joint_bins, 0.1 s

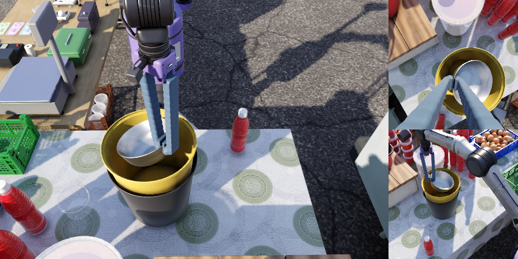R joints 32 48 52 0 80 42, 782 -469 404, 0 0 -100, -96 -27 0, 2. Torso joints 295. Camera 1262 -748 1086, -52 41 -75, 63 78 0

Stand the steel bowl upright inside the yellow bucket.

128 130 135 128 119 128 0 128
